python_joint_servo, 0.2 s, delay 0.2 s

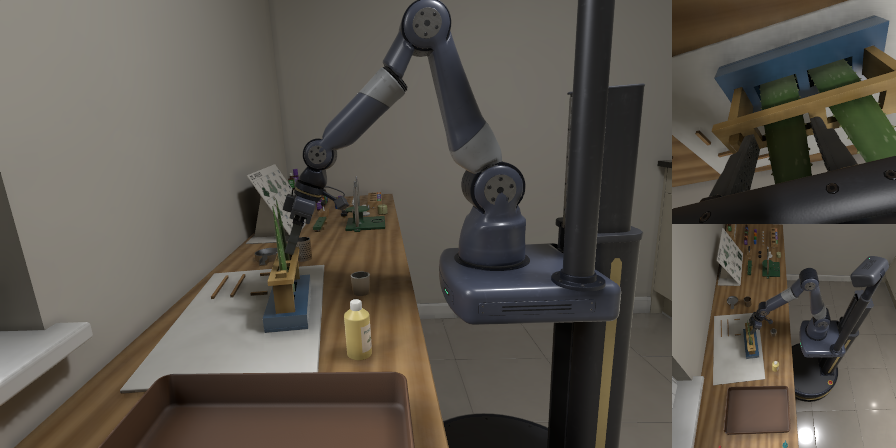R joints -1 27 103 5 27 -10, 525 19 970, 39 5 -92, -13 99 0, 56. Torso joints 522. Base. Camera 311 913 1233, 11 -97 -24, -99 -10 -8
arm.servo_j([-0.021, 0.475, 1.796, 0.092, 0.471, -0.179])
arm.gripper.move(0.056)
torso.move(0.522)
base.move(0.000, 0.000, 0.000)

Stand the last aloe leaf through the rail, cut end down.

arm.servo_j([-0.001, 0.293, 1.983, 0.109, 0.468, -0.212])
arm.gripper.move(0.070)
